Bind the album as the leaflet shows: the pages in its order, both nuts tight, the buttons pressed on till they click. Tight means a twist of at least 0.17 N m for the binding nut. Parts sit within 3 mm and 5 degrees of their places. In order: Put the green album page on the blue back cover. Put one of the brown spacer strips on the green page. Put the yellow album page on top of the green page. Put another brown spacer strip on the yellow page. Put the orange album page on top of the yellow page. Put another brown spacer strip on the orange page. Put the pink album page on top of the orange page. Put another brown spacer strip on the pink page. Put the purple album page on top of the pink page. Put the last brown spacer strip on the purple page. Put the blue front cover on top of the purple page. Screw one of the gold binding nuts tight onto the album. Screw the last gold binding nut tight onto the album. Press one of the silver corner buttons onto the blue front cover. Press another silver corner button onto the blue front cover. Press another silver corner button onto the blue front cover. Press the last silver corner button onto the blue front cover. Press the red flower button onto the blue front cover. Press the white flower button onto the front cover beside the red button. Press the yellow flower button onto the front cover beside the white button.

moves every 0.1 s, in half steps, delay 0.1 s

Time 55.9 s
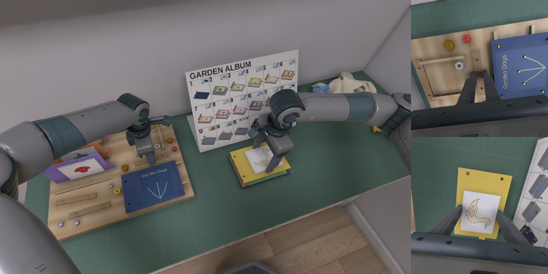C554 R552670349500600500469500595089e636614351 L453677353500600500532500405019e419573283

L499498498
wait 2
R501500497
R501502497
R501504497
R501504497
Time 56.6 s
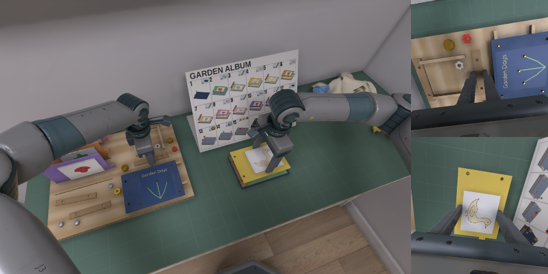C554 R552671349500600500469500595089e636614351 L453677353500600500532500405019e419574283

R501504497
R500504500
R500506500
R500510500
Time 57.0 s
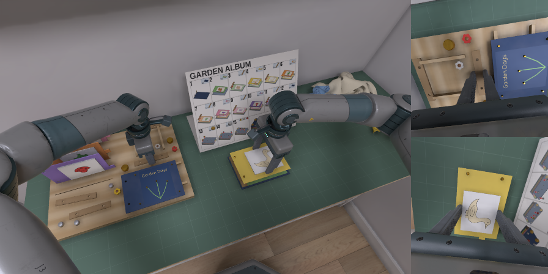C554 R552672349500600500469500595089e636614351 L453677353500600500532500405019e419574283

R502512499
R502514499501502497500
R499512498
R499510498
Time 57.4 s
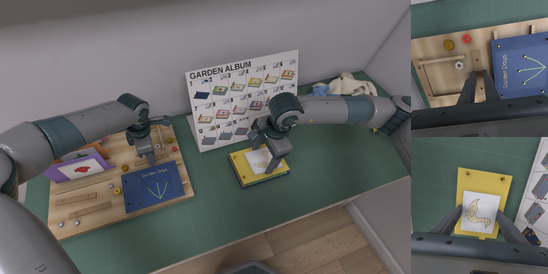C554 R552674349500600500469500595089e636616351 L453677353500600500532500405019e419574283

R501512497
R501512497
R501512497
R501510497
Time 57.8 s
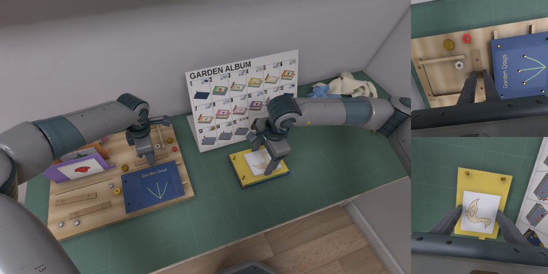C554 R552676349500600500469500595089e636617350 L453677353500600500532500405019e419574283

R501510497
R502510499
R502510499
hold
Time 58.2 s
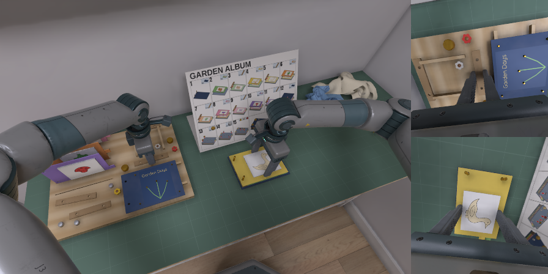C554 R552678349500600500469500595089e636618350 L453677353500600500532500405019e419574283

hold
hold
R499498498500500500514
R499498498500500500510
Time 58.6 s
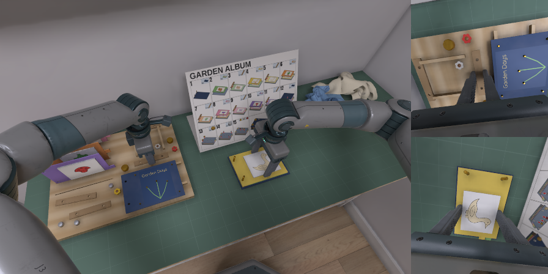C554 R552679349501600500469500595089e636618350 L453677353500600500532500405019e419574283

hold
hold
R502494499 L501494497
R511476500 L505474496500502500500
R525456503 L516454496500510500500
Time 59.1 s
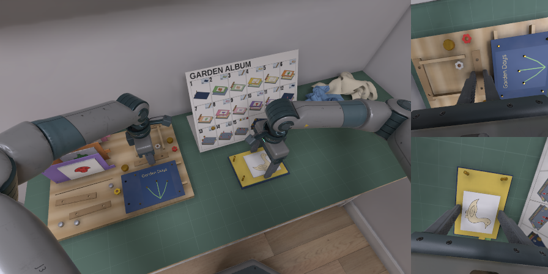C554 R552678349501600500469500595099e636618350 L453677353500600500532500405019e419573283

R556448510 L552452490500532500500
R588452514501500502500 L593464484500556500500e531476524
R611460520 L626478480500574500500
R622464524498500501505 L637486477500582500500
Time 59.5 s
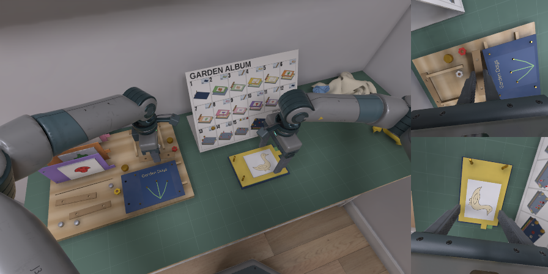C554 R561671351500600500469500595099e643614349 L461670351500600500513500401019e420570283

R619466523 L641488476500586500500
R610466521500500500500 L641490476500586500500e559496550
R588472514 L639490477500586500500e567496553
R562480510 L640488474499586498500e574496555
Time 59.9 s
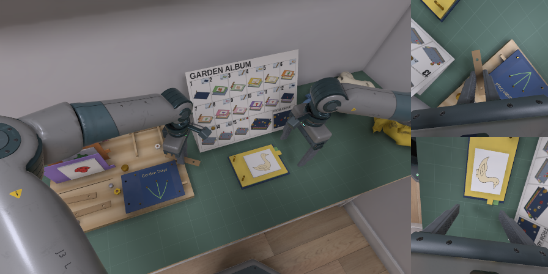C554 R580666355499600500469500595104e661610342 L485669348499600501465500406019e429568290

R535488506 L640488474497586499500
L639490475499586498500
L639490475499586498500
L633492477500582500500
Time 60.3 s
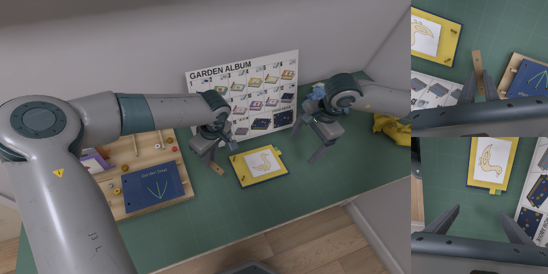C554 R586664356499600500469500595104e668608338 L508667344499600500425500434019e441567299

L608498480500566500500e577510542
L580506485500548500500e558512531
L544508491499528498500e533510517
Le512510508
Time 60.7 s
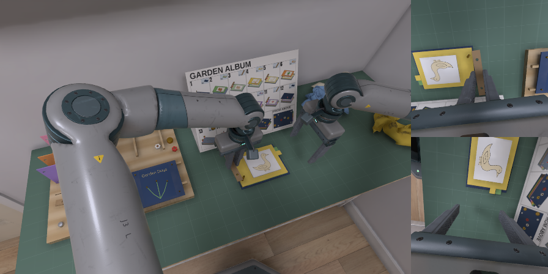C554 R587664356500600500469500595104e668608338 L525667342499600500406499465019e454568306

hold
R499498496
hold
hold
hold
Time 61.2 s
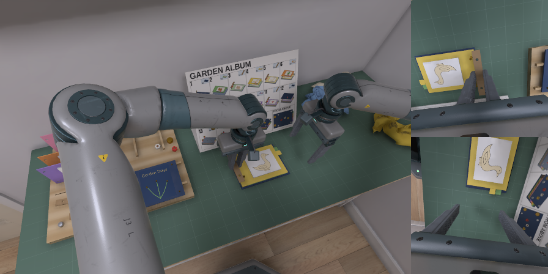C554 R586664356500600500469500595104e668608338 L526668341500600499405500469019e455569307

hold
L497500497
R497498499
hold
L499498496
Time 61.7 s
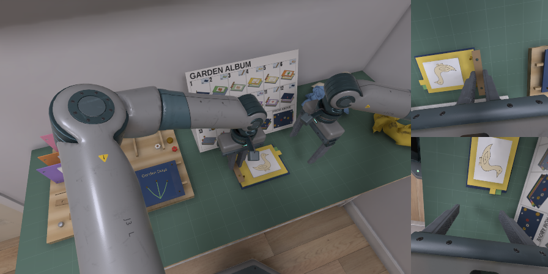C554 R586664356500600500469500595104e668608338 L526668341500600499405500469019e455569307

hold
hold
L512498502
L523500504
L528504506
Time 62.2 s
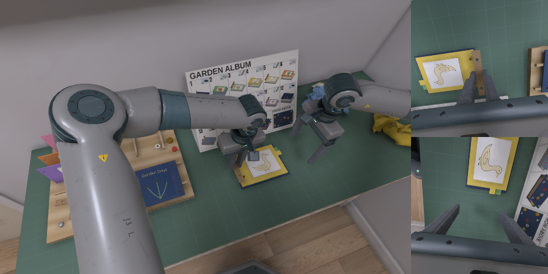C554 R586664356500600500469500595104e668608338 L527668341500600499405500469019e455569307

L523506504
L513508501
L506508500
L499510498
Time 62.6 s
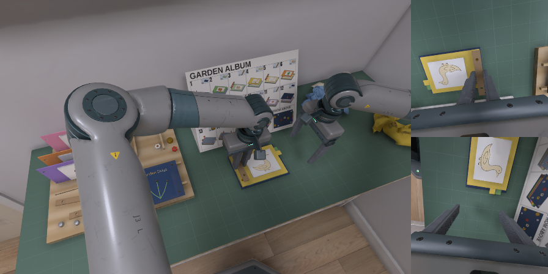C554 R586664357500600500469500595104e668608338 L531669342500600499405500469019e459570309

L499510498
hold
hold
hold
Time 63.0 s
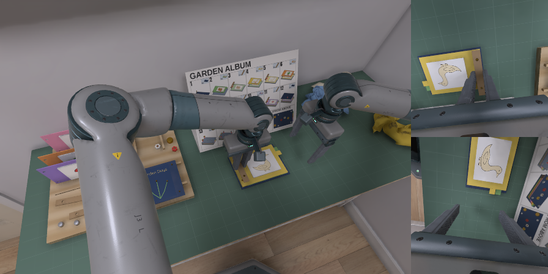C554 R586664356500600500469500595104e668608338 L531671343500600499405500469019e459571310

hold
L499500496
L497504499499502498500
L497506499
L497506499
L499504498
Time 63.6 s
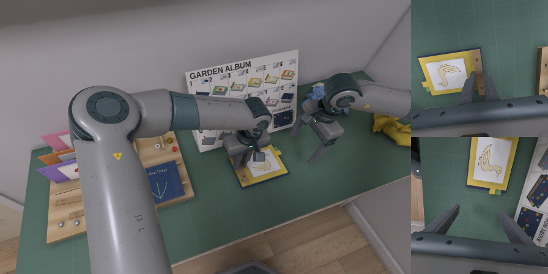C554 R586664356500600500469500595104e668608338 L531672343500600499405500469019e459572310

L499504498
L499508498
L499512498
L499498498500500500500
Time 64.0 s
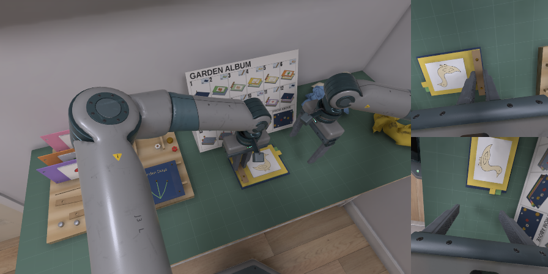C554 R586664356500600500469500595104e668608338 L531672343500600500405500470019e459573310

hold
hold
hold
hold
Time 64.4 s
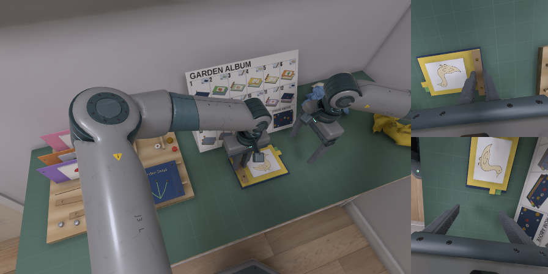C554 R586664357500600500469500595104e668608338 L531672343500600499405500470019e459573310

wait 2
L501498497
L501500497
L503500497497500499500
L500500496
hold
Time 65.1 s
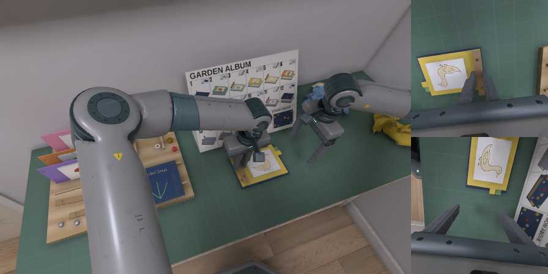C554 R586664356500600500469500595104e668608338 L531672343500600499405500469019e459573310

L498500494500500500500
hold
L496500495
hold
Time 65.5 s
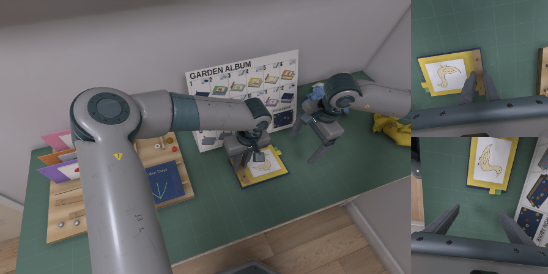C554 R586664356500600500469500595104e668608338 L531672342500600499405500469019e459573310

L496498500
L498498501
hold
L500500500
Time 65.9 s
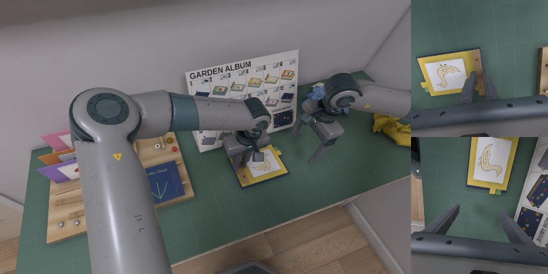C554 R586664356500600500469500595104e668608338 L531672343500600499405500469019e459573310

L502500499
hold
L503498497
L501502497
L499506496
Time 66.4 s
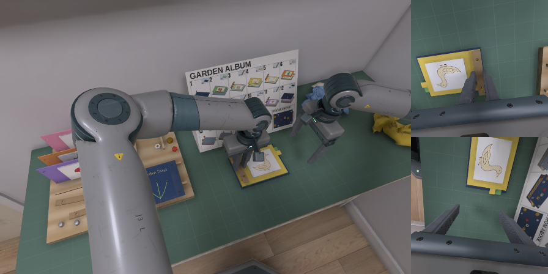C554 R586664356500600500469500595104e668608338 L531672343500600499405500469019e459573310

L499510496
L497512497
L499512496
L499512498
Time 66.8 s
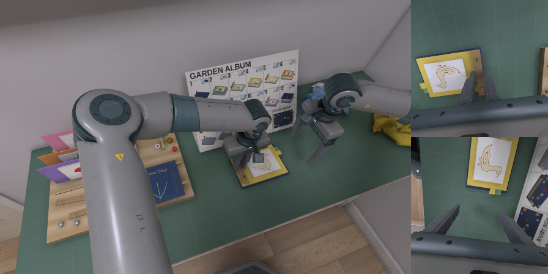C554 R586664356500600500469500595104e668608338 L531674343500600499405500469019e459574310

L499510498
L499510498
L499510498
L499510496
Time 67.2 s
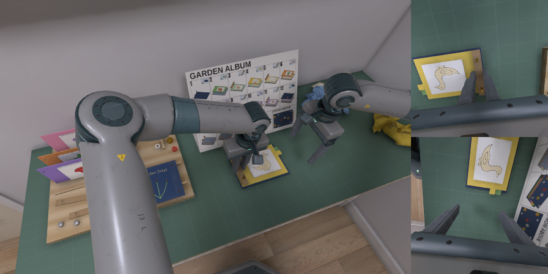C554 R586664356500600500469500595104e668608338 L531676343500600499405500469019e459576310

L499512496
L499510496
L499508498
hold
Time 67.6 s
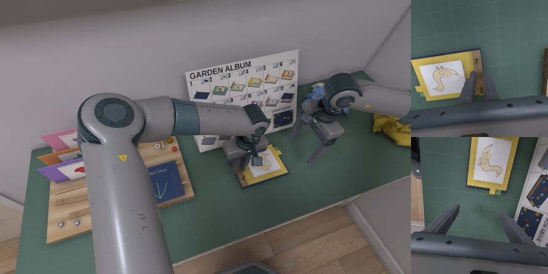C554 R586664356500600500469500595104e668608338 L531678342500600499405500469019e460577311

hold
hold
L499500498500500500514
L499500496500500500508
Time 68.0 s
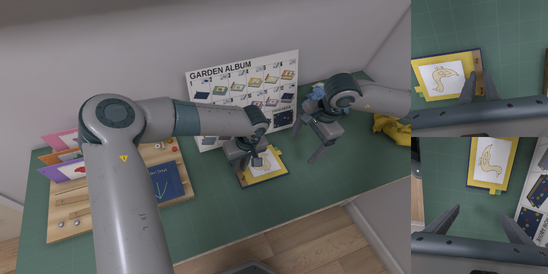C554 R586664356500600500469500595104e668608338 L531679343500600499405500469021e460577311

hold
hold
L499486496
L499458498
L482432499500496500500e481458484
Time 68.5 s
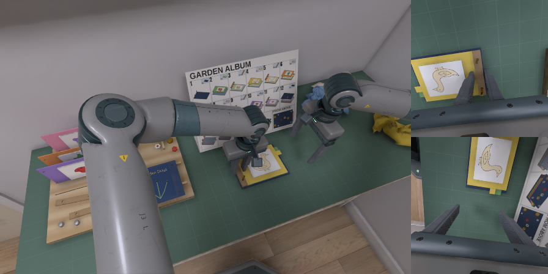C554 R586664356500600500469500595104e668608338 L531679342500600499405500469027e460577311

L446418500500484500500e453446469
L405422499500472500500e423448453
L371438500500460500500e401460441
L349454500500454500500e391474432
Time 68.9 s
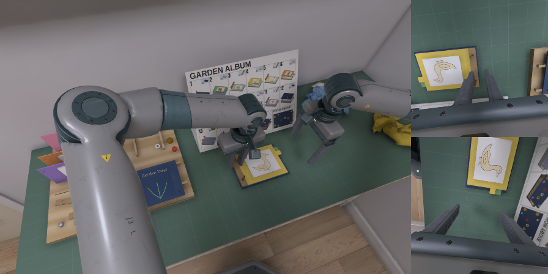C554 R586664356500600500469500595104e668608338 L524667343500600499407500463027e453569307

L340464499498450501500e391482427
L338466500498448501500e396484423
L338466500498448501500e402488421
L338466500500450500500e410490420
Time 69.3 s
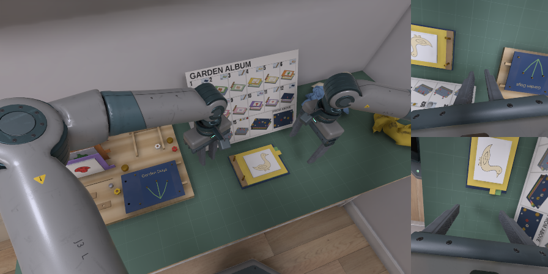C554 R586664356500600500469500595104e668608338 L499660343501600499421500439027e435565295

L337466501501450502500e416494419
L337468501501450502500e426496422
L337466501499448503500e433500425
L336468499498448501500e441502429
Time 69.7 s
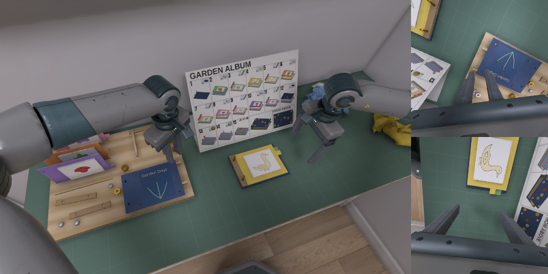C554 R586664356500600500469500595104e668608338 L473655344501600499441500419027e421563281

L337466501499450503500e450502434
L337466501501450502500e457502440
L338468500501450502500e464504448
L338470500501448502500e470506456
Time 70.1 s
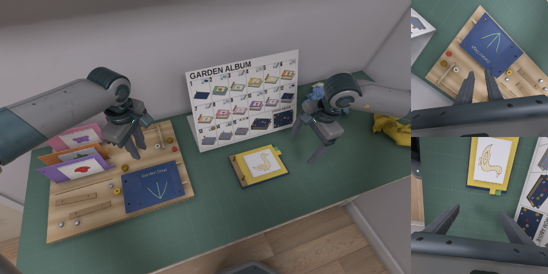C554 R586664356500600500469500595104e668608338 L446650344501600499467499406027e411563269

L337474501501448502500e476510467
L336480499499448503500e482514477
L337486501499450503500e488518486
L340492499501450502500e492520501
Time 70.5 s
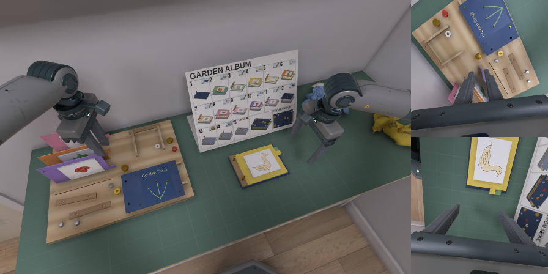C554 R586664356500600500469500595104e668608338 L420646345501600499496499400027e406564261

L347494501501452504500
L369494501501458504500
L403494500501470504500
L439496499501482502500
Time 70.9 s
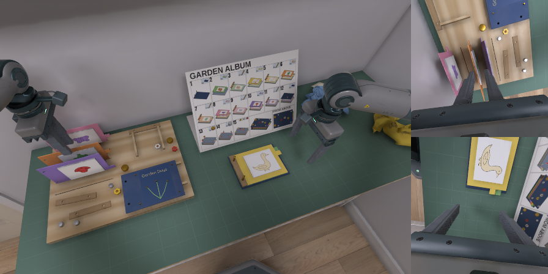C554 R586664356500600500469500595104e668608338 L394645345501600500523499403027e405568261

hold
L489498500501496502500
hold
L502498499
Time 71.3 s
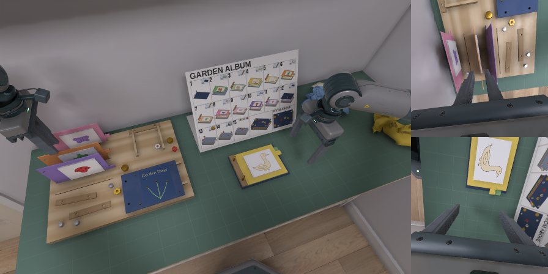C554 R586664356500600500469500595104e668608338 L386644345501600500531500405027e405569261

hold
L504500499
L503514497
L503530497
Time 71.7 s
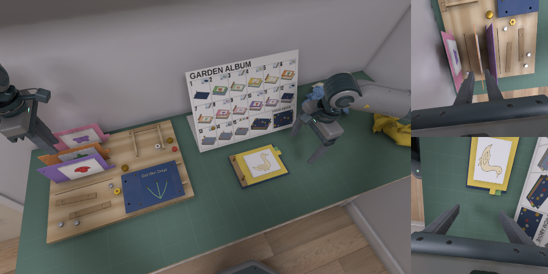C554 R586664356500600500469500595104e668608338 L386644345500600500531500405027e405569262

L503542497
L503542497
L503530497
hold
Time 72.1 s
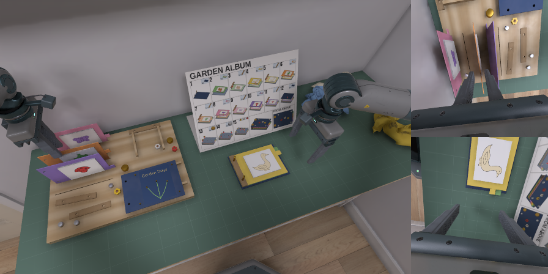C554 R586664356500600500469500595104e668608338 L387650345501600500531500405027e404572262

hold
hold
L501498497499500503473
hold
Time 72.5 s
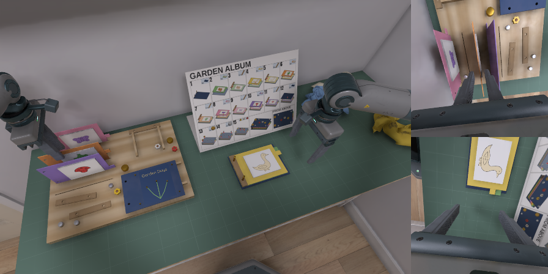C554 R586664356500600500469500595104e668608338 L387652345500600500531500405027e404573261

hold
L501498497500500500500
L501498497
hold
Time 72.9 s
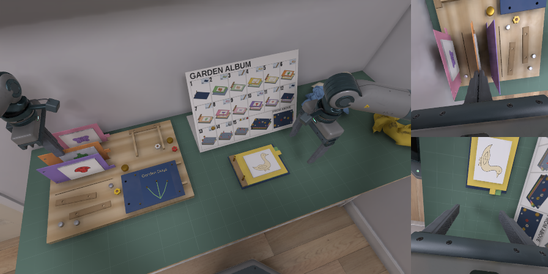C554 R586664356500600500469500595104e668608338 L387652345500600500531500405001e404573262

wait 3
L504496499
hold
hold
L503468497e507486508
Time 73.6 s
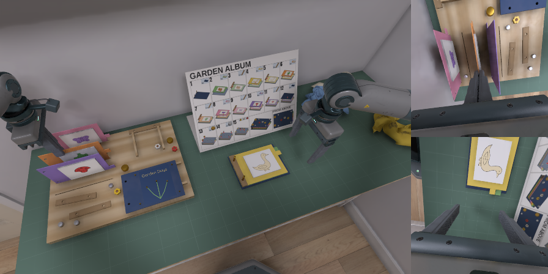C554 R586664356500600500469500595104e668608338 L387652345500600500531500405001e404573262

R499498498 L506440498e511472506
R483494496503496503500 L523416504e517458510
R463488493507490508500 L548412513
R426478489512480514500 L583430525
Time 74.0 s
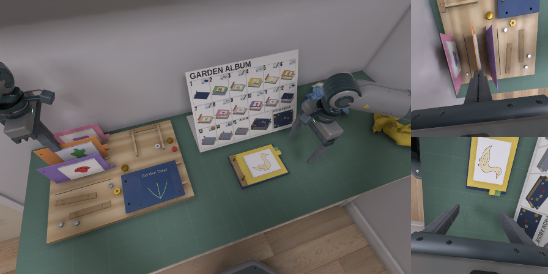C554 R585663356499600501468499595104e668608338 L388644345500600500531500405001e405569261

R393470485517472521500 L608450534
R365464481522464528500 L626466540e536472542
R349458479525460531500 L633474542e543470548
R342456477526458533500 L635474541e547470552
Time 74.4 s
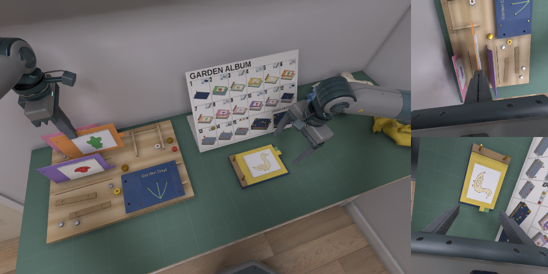C554 R567659354487599510455485588104e661608342 L405635351499600500531500405001e409563265

R340454476526456533500 L636474538e549474553
R337452475526456533500 L636474532e548476550
R336452473526456533500 L629478521499498496500e546478544
R338450472527458535500 L610482501494480490500
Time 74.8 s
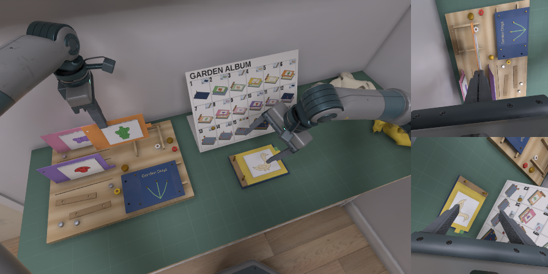C554 R541652351466593518439464571104e647610348 L427632357499600499531500405001e416557272

R338450472527458535500 L588486478486460482500
R340450472527458535500 L567488458479444474500
R337450470527456535500e413522513 L555490444477436468500
R339450470526456533500e409518510 L547492436474430467500
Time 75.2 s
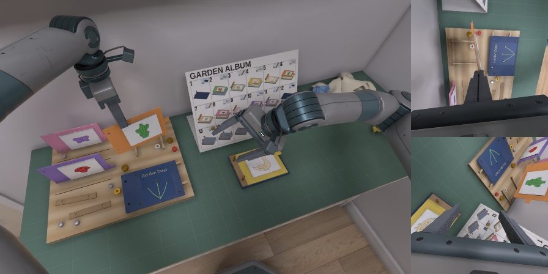C554 R515644346446582520433444549104e632612352 L442630354510599493550489414001e420555275

R341452469526458533500e412522507 L545492430474430467500
R345452469526458533500 L546490428474430467500
R359456470525462531500 L545490430474430467500
R390464477520470524500 L541490436475436469500e459514445
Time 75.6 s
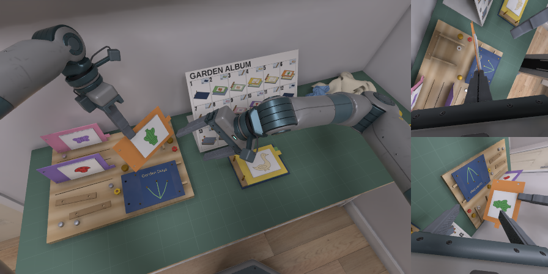C554 R488636341428568515436427523104e616615354 L449629344532594487575467443001e414557269

R424474483514480518500 L538490444478442472500e468500448
R453482491510486513500 L536490451480448476500e488468453
R469486493 L534490456483454479500e507438458
R479490496505494507500 L528490463484460483500e518432469
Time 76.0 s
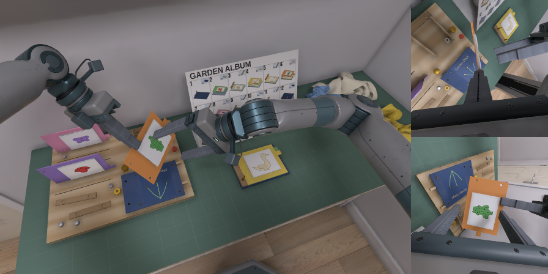C554 R475632339420559511441419509104e607617353 L455628335550586490582449475001e408556259

L518494475491474488500e515452483
L507496486495486493500
hold
hold
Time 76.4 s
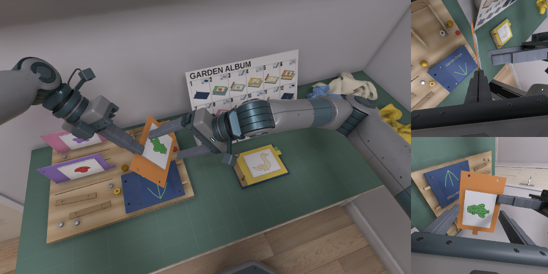C554 R473632338419557510443418507104e605618353 L458627331557582493581443490001e410547254

hold
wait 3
R506498498 L504498500
hold
hold
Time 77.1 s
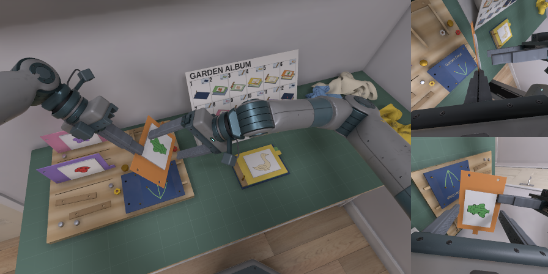C554 R473632338419557510443418507104e605618353 L458627331557582493581443490001e410547254

hold
hold
R490508502500498500497
R478516504500500500507
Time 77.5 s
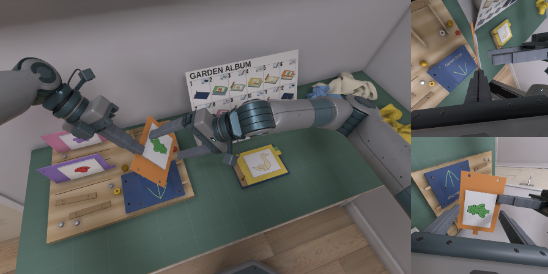C554 R473632338419557510443418507104e606618353 L458627331557582493581443490001e410547254

R470524506
R472522505
R477518503
R484512502
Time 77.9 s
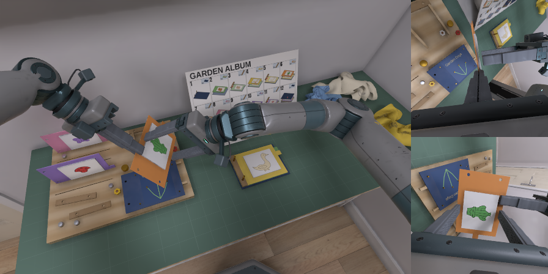C554 R468636339419558510443418507101e602620352 L458627331557582493581443490001e410547254

R491506499
hold
hold
hold
R501498497500500500469
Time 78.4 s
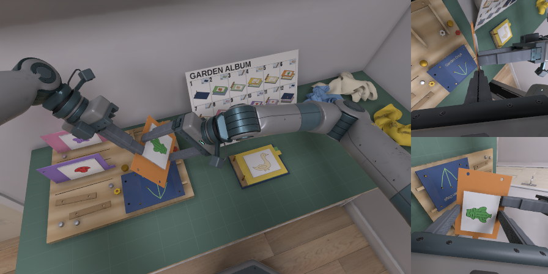C554 R466637340419557510443418507101e600621352 L458627331557582493581443490001e410547254

hold
hold
hold
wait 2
L504496499500500500515
